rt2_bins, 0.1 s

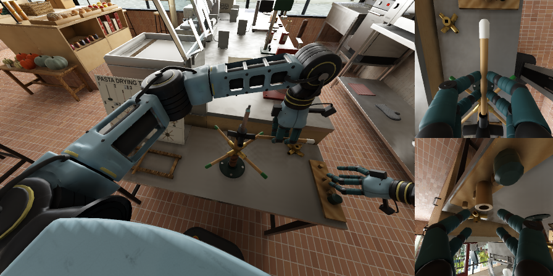R 507 -349 871, 45 53 -72, -76 65 0, 44, tips 18 -30 131, 19 30 131, -19 31 131, -19 -30 131. L 471 -86 1024, 2 -10 -99, -98 -17 0, 5, tips 19 11 130, 19 -11 131, -19 -10 130, -19 11 130. Base. Camera 124 26 1369, 58 24 -78, 37 -93 0

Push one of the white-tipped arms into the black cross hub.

0 128 128 128 128 128 128 153 128 128 128 128 128 128 128 128 128 128 128 128 128 130 128 128 128 128 255 128 128 128 128 128 129 128 128 128 128 128 127 128 128 128
